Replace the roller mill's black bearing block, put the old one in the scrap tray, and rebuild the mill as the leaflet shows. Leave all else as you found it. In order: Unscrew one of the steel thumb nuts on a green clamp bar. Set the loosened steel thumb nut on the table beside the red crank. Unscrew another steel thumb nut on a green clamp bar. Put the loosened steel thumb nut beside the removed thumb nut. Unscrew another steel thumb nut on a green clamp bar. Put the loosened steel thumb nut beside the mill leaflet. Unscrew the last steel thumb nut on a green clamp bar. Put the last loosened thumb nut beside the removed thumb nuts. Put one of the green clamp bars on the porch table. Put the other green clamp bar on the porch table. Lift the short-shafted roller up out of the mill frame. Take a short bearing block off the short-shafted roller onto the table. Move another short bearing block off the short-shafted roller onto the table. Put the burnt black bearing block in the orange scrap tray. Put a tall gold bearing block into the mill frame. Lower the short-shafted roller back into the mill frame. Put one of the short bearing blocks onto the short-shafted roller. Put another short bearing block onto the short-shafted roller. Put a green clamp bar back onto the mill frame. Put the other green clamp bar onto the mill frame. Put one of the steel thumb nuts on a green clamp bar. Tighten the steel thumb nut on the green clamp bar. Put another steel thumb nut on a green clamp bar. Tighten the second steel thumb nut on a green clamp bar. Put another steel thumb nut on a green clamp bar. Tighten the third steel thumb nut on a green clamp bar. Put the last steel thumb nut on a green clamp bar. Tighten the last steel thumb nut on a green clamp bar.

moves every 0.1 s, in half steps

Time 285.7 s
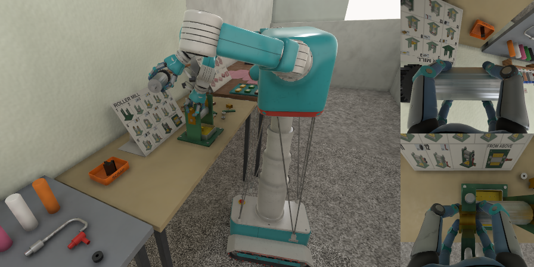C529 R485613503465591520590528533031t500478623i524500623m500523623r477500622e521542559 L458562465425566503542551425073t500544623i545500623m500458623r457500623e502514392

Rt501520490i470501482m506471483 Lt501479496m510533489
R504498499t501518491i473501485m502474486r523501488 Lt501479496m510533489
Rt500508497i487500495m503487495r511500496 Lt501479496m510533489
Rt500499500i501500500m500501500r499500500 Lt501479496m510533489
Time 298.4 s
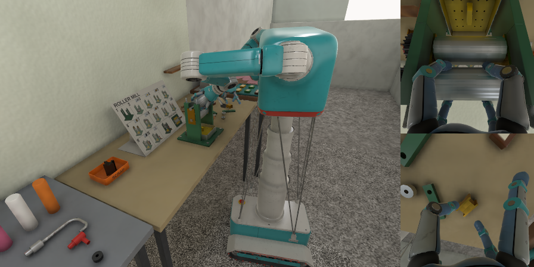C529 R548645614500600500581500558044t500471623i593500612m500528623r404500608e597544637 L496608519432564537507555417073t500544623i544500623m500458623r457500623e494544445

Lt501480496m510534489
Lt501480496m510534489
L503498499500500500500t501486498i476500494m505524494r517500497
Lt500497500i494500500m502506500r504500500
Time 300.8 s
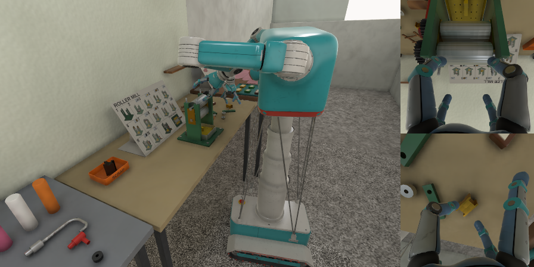C529 R548645614500600500581500558044t500471623i593500612m500528623r404500608e597544637 L500587513432564536506554416096t500555623i555500623m500445623r445500623e493530440

L427418479
L424426463500496500500
L425438446500490500500
L430454431499484497500
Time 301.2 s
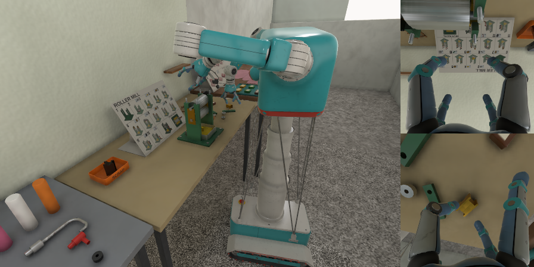C529 R548645614500600500581500558044t500471623i593500612m500528623r404500608e597544637 L483572506431564534510554417096t500555623i555500623m500445623r445500623e493520423

L432468417499480497500
L434478411498478499500
L437482408498480499500
L439482409500480500500
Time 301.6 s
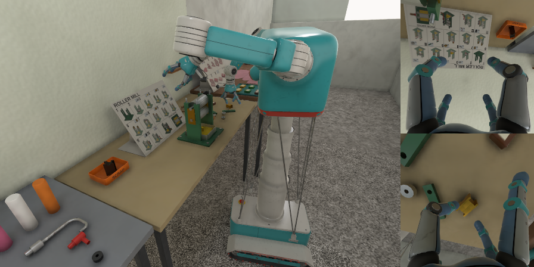C529 R548645614500600500581500558044t500471623i593500612m500528623r404500608e597544637 L469567488428565523522553418096t500555623i555500623m500445623r445500623e497516405

L440482407499480502500
L439482409499480502500
L444484419499482502500
L453486430499486502500
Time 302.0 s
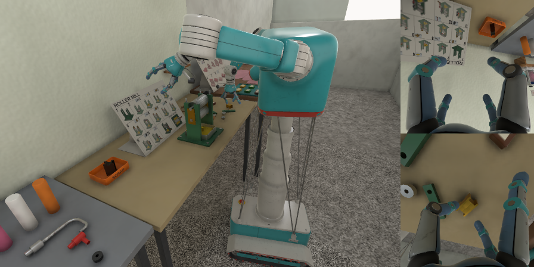C529 R548645614500600500581500558044t500471623i593500612m500528623r404500608e597544637 L455563469425565512533554422096t500555623i555500623m500445623r445500623e502516391

L468490450499490502500
L481492469499492502500
L492496487
hold
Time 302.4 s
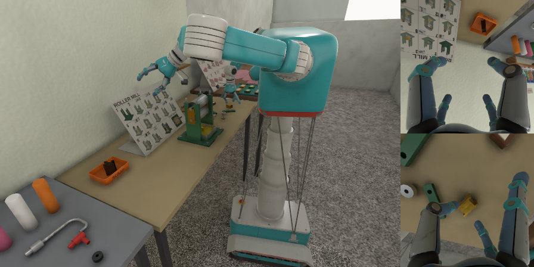C529 R548645614500600500581500558044t500471623i593500612m500528623r404500608e597544637 L450562461424564508537554424096t500555623i555500623m500445623r445500623e504516387

hold
hold
R498506499500498500500
R494516500500496500500t500503500m500497500
R496522501t500504499i503500497m500494498r501500501
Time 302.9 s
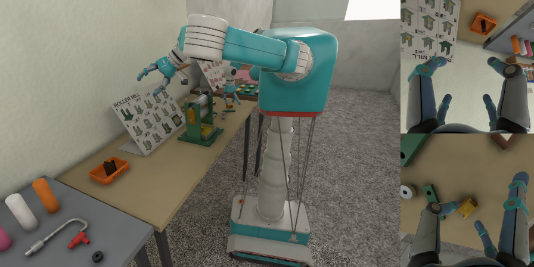C529 R547646614500600500581500559044t500471623i593500612m500528623r404500608e596546637 L450562461424564508537554424096t500555623i555500623m500445623r445500623e504516387

R497524501t500503500m500497500r500500501
R498520499t500503499m500495499r501500501
R501514498t500499500m500501500r501500500
R503508499t500499500m500501500r500500499
